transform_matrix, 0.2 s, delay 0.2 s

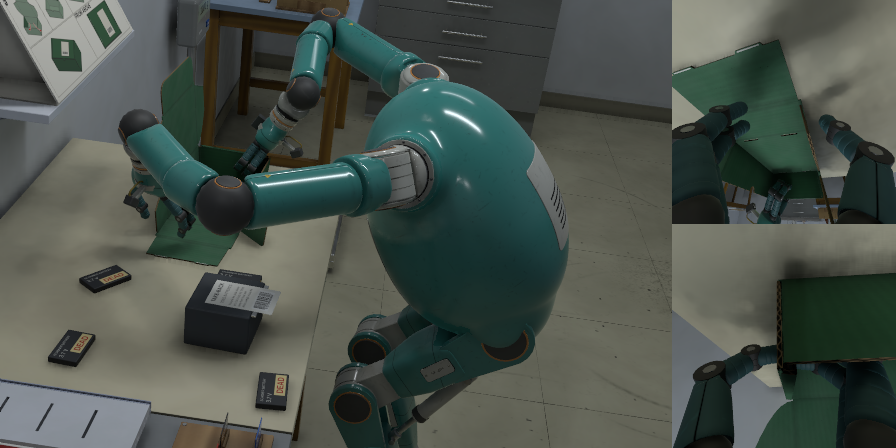R 467 -114 32, 52 4 -86, -7 100 1, 5, tips 0 -9 127, 12 13 128, -12 13 130. L 523 207 46, -9 -34 -93, 96 -27 0, 79, tips 0 49 146, 12 -48 146, -12 -47 147. Base. Camera -104 1819 972, 15 -87 -46, -97 -23 11
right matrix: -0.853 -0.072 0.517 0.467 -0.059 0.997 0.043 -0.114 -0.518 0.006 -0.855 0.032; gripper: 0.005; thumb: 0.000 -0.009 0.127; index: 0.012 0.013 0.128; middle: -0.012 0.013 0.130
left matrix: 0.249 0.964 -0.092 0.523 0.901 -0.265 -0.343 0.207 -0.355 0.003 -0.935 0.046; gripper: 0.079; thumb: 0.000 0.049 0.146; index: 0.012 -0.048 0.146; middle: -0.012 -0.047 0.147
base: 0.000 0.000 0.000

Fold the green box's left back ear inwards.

right matrix: -0.856 -0.071 0.512 0.467 -0.060 0.997 0.039 -0.114 -0.514 0.003 -0.858 0.026; gripper: 0.000; thumb: 0.000 0.004 0.120; index: 0.012 0.005 0.124; middle: -0.012 0.003 0.126
left matrix: 0.341 0.935 -0.097 0.478 0.901 -0.354 -0.252 0.190 -0.270 -0.002 -0.963 0.041; gripper: 0.078; thumb: 0.000 0.048 0.146; index: 0.012 -0.047 0.146
